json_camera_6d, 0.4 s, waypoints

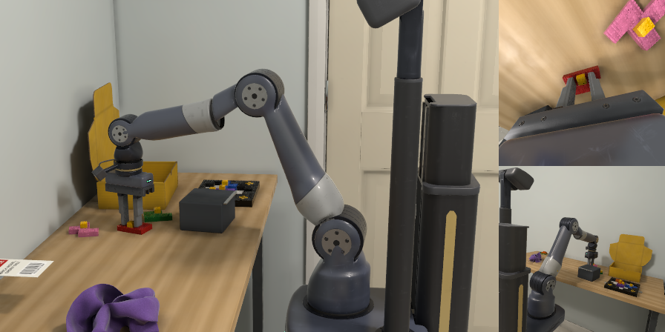R -287 132 1683, 1 97 26, -90 -11 42, 27. Base. Camera 585, -1 -97 -26
{"arm": {"position": [-0.287, 0.132, 1.683], "rotation": [-0.436, 0.234, -0.869, -0.900, -0.105, 0.423], "gripper": 0.027}, "base": [0.000, 0.000, 0.000]}

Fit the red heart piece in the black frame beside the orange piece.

{"arm": {"position": [-0.288, 0.133, 1.683], "rotation": [-0.436, 0.234, -0.869, -0.900, -0.104, 0.424], "gripper": 0.000}, "base": [0.000, 0.000, 0.001]}
